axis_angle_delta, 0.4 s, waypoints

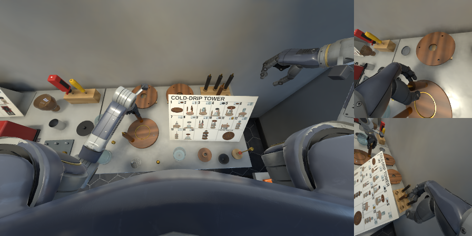R 401 -368 393, 4 3 -100, 77 64 5, 33, tips 15 23 125, 24 71 125, 6 71 125, -10 40 66, -22 39 59. L 414 207 134, -18 -18 -97, -69 -68 26, 30, tips 15 -24 125, 24 -70 125, 7 -69 125, -10 -40 66, -21 -39 59. Base. Head -3 66. Camera 92 -4 767, 41 -2 -91, -5 -100 0

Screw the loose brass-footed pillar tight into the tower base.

right position: 0.0 0.0 0.0; gripper: 3.3; thumb: 0.0 -0.1 0.0; middle: 0.0 0.0 0.0; ring: 0.0 0.0 -0.1; little: 0.0 0.0 0.0
left position: 0.0 -0.1 0.0; rotation: 0.09 0.08 -0.99 0.9; gripper: 2.0; thumb: 0.0 -0.5 0.0; index: 0.0 0.4 0.0; middle: 0.0 0.4 0.0; ring: 0.0 0.0 0.0; little: 0.0 -0.1 -0.1
base: 0.0 0.0 0.0
